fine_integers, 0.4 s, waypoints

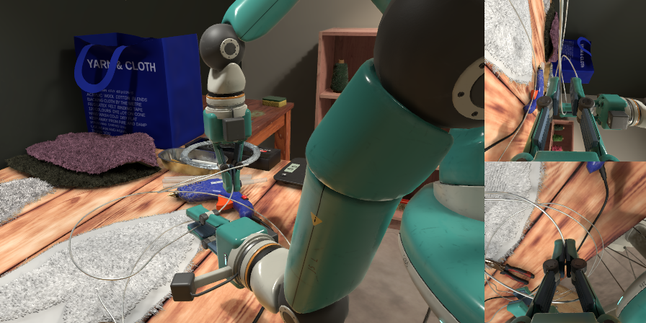R 491 -199 145, -3 3 -100, -96 -26 2, 0. L 544 -72 144, 55 -84 -5, 3 -4 100, 14. Camera 504 452 446, -5 -93 -37, -100 6 -2
49141,-19912,14537,-24929,19009,603,18,54428,-7205,14389,15672,4667,4447,1373

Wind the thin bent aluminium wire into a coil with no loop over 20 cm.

47267,-17706,14183,-24008,20273,717,0,57747,-1949,14263,15178,5201,5136,1370
